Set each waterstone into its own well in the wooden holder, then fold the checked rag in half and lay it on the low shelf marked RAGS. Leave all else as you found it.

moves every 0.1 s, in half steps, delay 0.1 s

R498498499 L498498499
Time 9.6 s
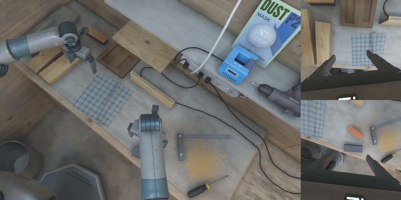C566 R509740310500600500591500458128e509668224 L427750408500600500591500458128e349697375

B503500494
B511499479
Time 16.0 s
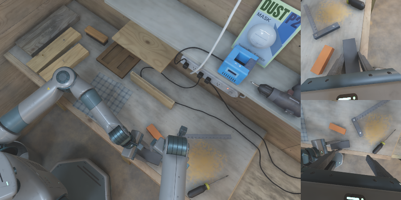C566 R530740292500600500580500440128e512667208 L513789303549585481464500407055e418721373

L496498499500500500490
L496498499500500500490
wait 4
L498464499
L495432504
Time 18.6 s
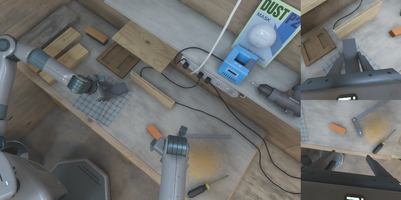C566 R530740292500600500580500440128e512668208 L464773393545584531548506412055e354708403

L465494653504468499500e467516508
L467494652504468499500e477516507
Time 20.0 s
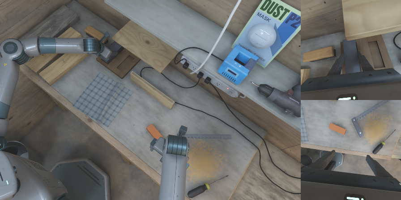C566 R530740292500600500580500440128e512668208 L458782458528582549579510439055e356718406

hold
hold
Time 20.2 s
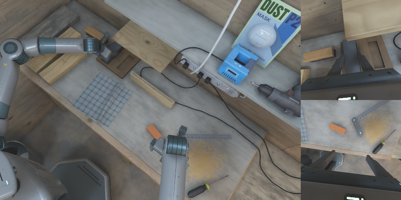C566 R530740292500600500580500440128e512668208 L458781458528582549579510439055e356718406

hold
L499496496
L500496494
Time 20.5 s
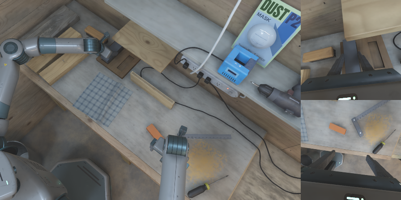C566 R530740292500600500580500440128e512668208 L458782458528582549579510439055e356718406

hold
L499494496502500499500
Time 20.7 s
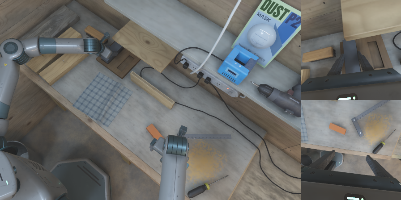C566 R530740292500600500580500440128e512668208 L458782457528582549579510439055e356718406

hold
hold
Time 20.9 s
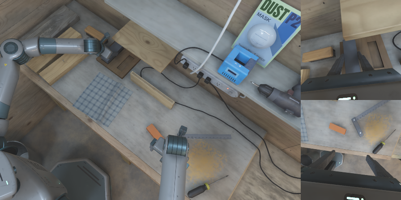C566 R530740292500600500580500440128e512668208 L458782457528582550579510439055e356718406

L498500499
L497506497
L497508497500500500500
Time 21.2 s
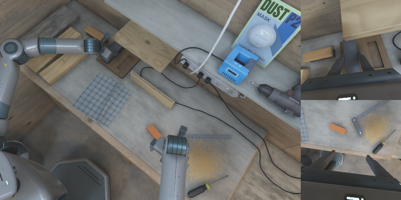C566 R530740292500600500580500440128e512668208 L458782457528582550579510439055e356719406

L497504497
L498498492
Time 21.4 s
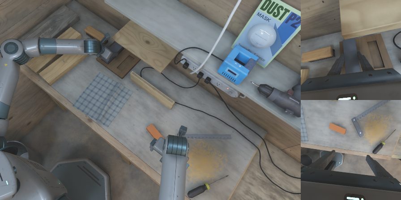C566 R530740292500600500580500440128e512668208 L458783457528582550579510439055e356719406

L498496488
L498498488499500496500
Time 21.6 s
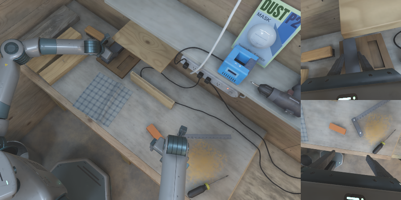C566 R530740292500600500580500440128e512668208 L458784457528582550579510439055e356719406

L498502492496500493500
L496510495489500491500
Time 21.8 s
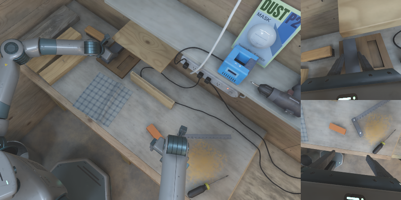C566 R530740292500600500580500440128e512668208 L458783456529582550579509439055e355720406

L495514497487500491500
L495516497486500494500
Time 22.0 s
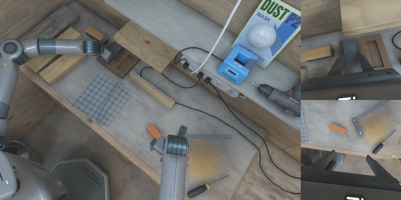C566 R530740292500600500580500440128e512668208 L458784457531583547579505439055e354721407

L498512499489500499500
L497506497492500500500
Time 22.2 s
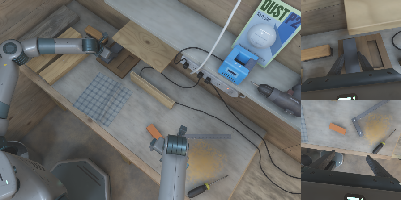C566 R530740292500600500580500440128e512668208 L458786457532584543579501439055e353722407

hold
hold
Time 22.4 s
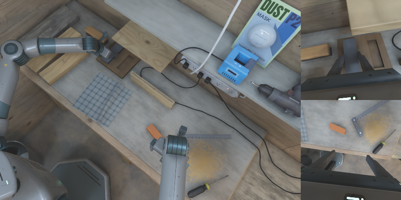C566 R530740292500600500580500440128e512668208 L458787457532585542579500439055e354723407

hold
L497500497498500501515
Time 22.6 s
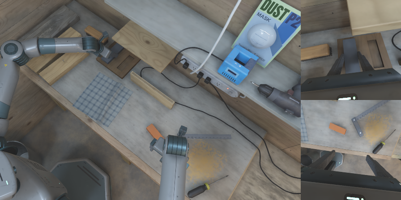C566 R530740292500600500580500440128e512668208 L458787457532585542579500439055e354723407

hold
hold
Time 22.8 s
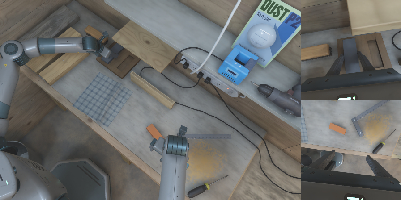C566 R530740292500600500580500440128e512668208 L458787457532585541579500439070e354723407

hold
L493486492
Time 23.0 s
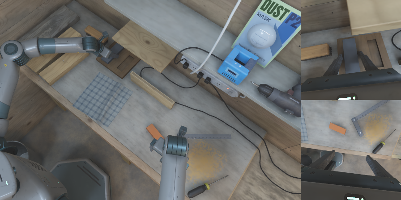C566 R530740292500600500580500440128e512668208 L458787457532585541579500439070e354723407

L483458480
L480434456497498497500
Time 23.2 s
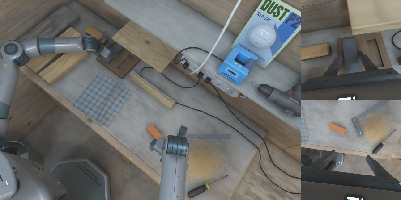C566 R530740292500600500580500440128e512668208 L458786456532585541579500439070e353721407

L486428429493494490500
L505442402484488482500e480470496
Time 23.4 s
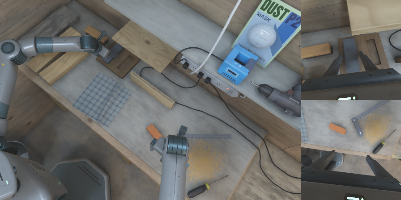C566 R530740292500600500580500440128e512668208 L456780452533585540580498439070e349718406

L531466382474482477500e497484497
L549486366466476473500e512496498
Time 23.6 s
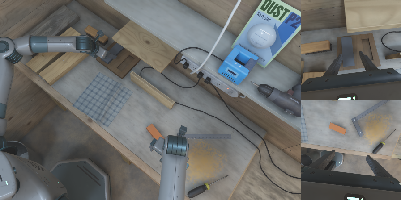C566 R530740292500600500580500440128e512668208 L457775443536585538582490443070e348716406

L559494358462474472500e523506499
L560496356458474473500e529508499
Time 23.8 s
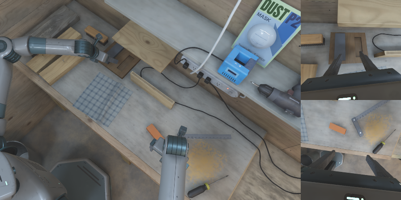C566 R530740292500600500580500440128e512668208 L462774431541585532584478451070e349716406

L558496356457476476500e537510499
L559496358454474481500e545508497
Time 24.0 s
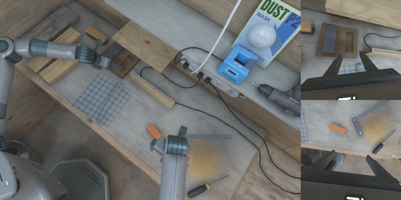C566 R530740292500600500580500440128e512668208 L467774418546585525586465462070e352716406

L559496358454474485500
L564496361450474488500
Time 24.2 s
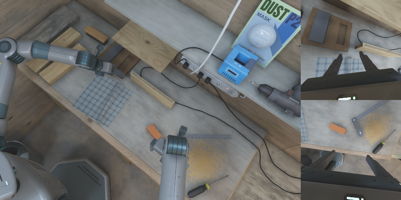C566 R530740292500600500580500440128e512668208 L473773405549585517586456475070e356717405

L568496362450474493500
L571496365448474495500
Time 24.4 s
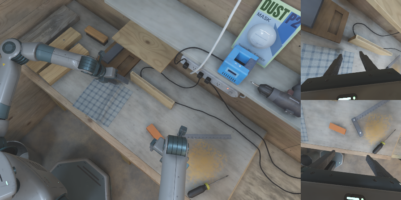C566 R530740292500600500580500440128e512668208 L479773393551586508586450489070e362718404

L576496368449472499500e592512478
L582494372449472505500e600512471
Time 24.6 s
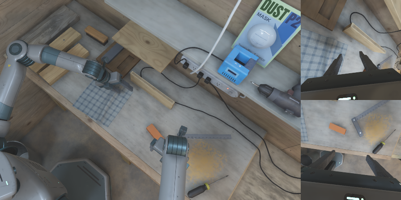C566 R530740292500600500580500440128e512668208 L485773381552586498586449505070e370719403

L586496373449472510500e610510462
L590496376448472514500
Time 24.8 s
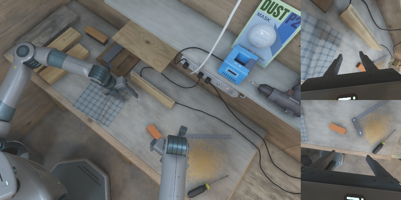C566 R530740292500600500580500440128e512667208 L493773370550586490586452520070e380719399

L590494378451472517500
L591494380453472523500
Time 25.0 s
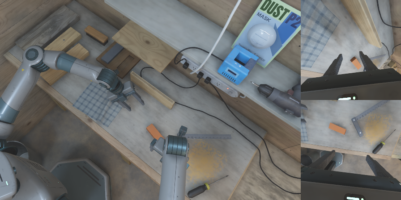C566 R530740292500600500580500440128e512668208 L502773358547586480585461535070e391720395

L591494380456472526500
L586500386461472529500
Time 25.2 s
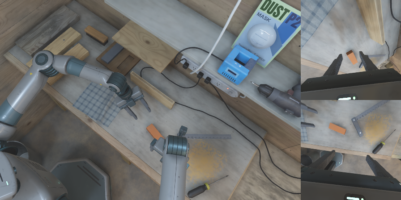C566 R530740292500600500580500440128e512668208 L510772348543586471584474547070e402722388

L575512397466476527500
L556528422477482522500
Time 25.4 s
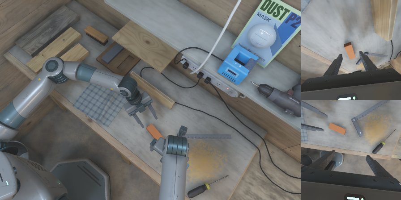C566 R530740292500600500580500440128e512667208 L518773338537586464582488557070e413723380

L530546455487488512500
L511544482
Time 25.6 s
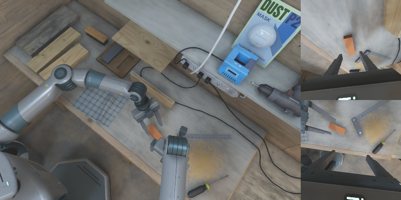C566 R530740291500600500580500440128e512667208 L523776331533586460579498561070e418726375

L501528496498498501500
L498508499
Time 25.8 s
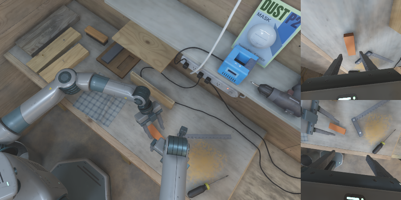C566 R530740292500600500580500440128e512667208 L524780330532585460578500563070e419728375

hold
hold
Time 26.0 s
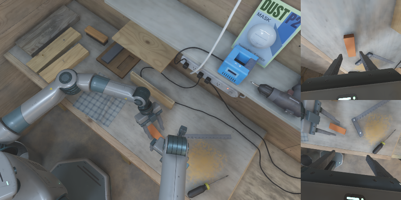C566 R530740292500600500580500440128e512667208 L524781330532585459578500563070e419729375

hold
hold
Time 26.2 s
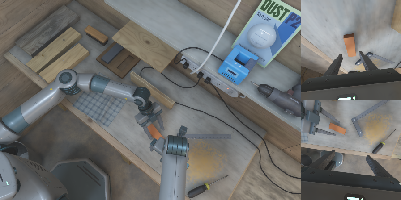C566 R530740291500600500580500440128e512667208 L524781329532585459578500563070e419729375

L494498502
hold
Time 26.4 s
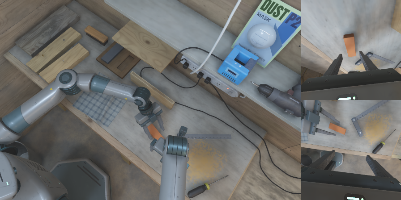C566 R530740292500600500580500440128e512667208 L524781329532585459578500563070e419729375

hold
hold
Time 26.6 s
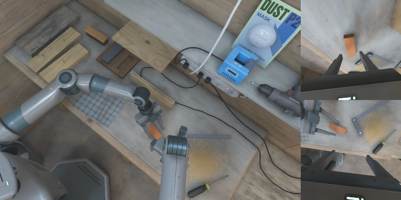C566 R530740292500600500580500440128e512667208 L524781330532585459578500563070e419729375

L498514501
L498532501
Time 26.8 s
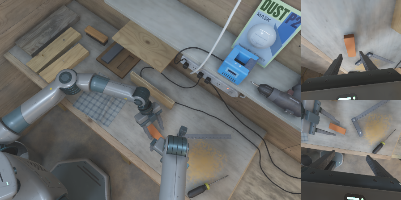C566 R530740292500600500580500440128e512667208 L524781330532585459578500563070e419729375

L498544501
L498544501
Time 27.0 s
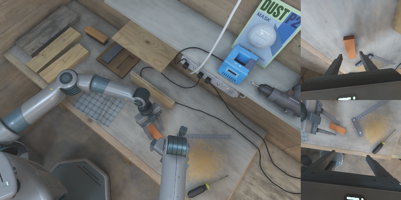C566 R530740292500600500580500440128e512667208 L524785330532585459578500563070e419731375

L498528501
hold
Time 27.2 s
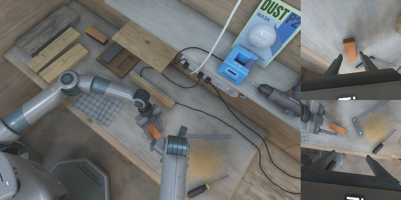C566 R530740292500600500580500440128e512667208 L524789330532585459578500563070e419734375

hold
hold
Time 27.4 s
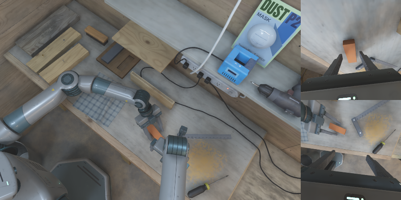C566 R530740292500600500580500440128e512667208 L524789330532585459578500563070e419734375

L498498499500500500460
L498498501500500500460
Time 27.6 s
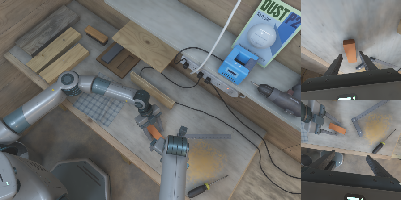C566 R530740292500600500580500440128e512667208 L524789330532585459578500563052e419734375

L498498501500500500460
L496498499500500500490
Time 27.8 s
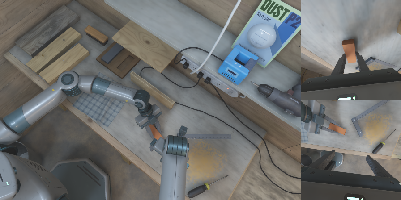C566 R530740292500600500580500440128e512667208 L524789330532585459578500563040e419734375

L496498499500500500490
L496498499500500500490
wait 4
L498466499
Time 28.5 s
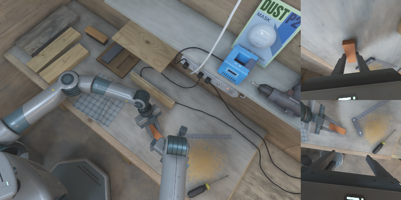C566 R530740292500600500580500440128e512667208 L524789330532585459578500562040e419734375

L494432502500498500500
L480408517499488498500
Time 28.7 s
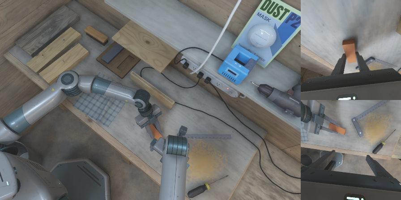C566 R530740292500600500580500440128e512667208 L524785330532585459578501563040e419731375

L457410538501474498500e442434543
L427436569501452496500e401432574
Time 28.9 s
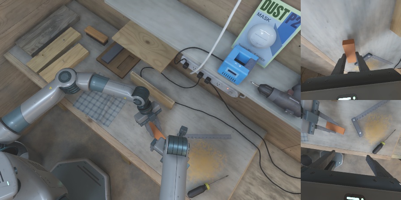C566 R530740291500600500580500440128e512667208 L522777332535585462574500568040e415725378

L403466593501436496500e371430586
L388488606501428496500
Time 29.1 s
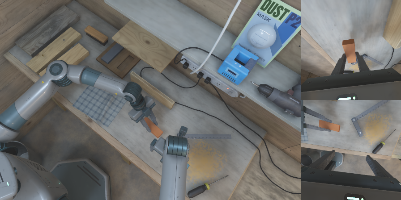C566 R530740292500600500580500440128e512667208 L514773340543585470559498580040e403718386

L385496609501426496500
L386496606501424498500
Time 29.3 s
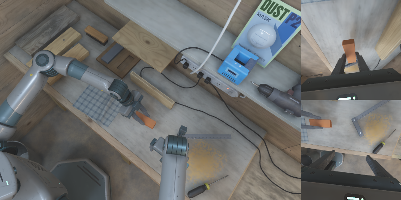C566 R530740292500600500580500440128e512668208 L504773351551584482539497592040e390712393

L388496604502424499500
L386496606502424499500
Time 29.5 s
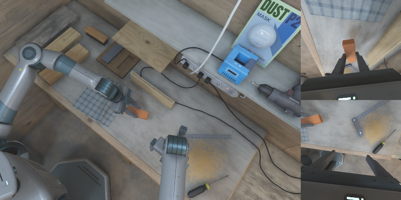C566 R530740292500600500580500440128e512668208 L494773360554584495517496599040e379706396

L387498608504422499500e411450511
L388498612504422499500e423460507
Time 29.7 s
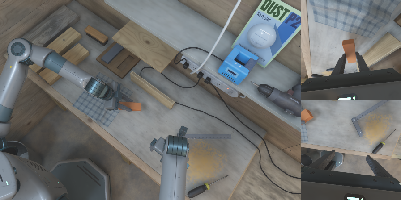C566 R530740291500600500580500440128e512668208 L484773370554584508493495600040e370702397

L390496613504422501500e436468503
L401496620504424501500e449480503
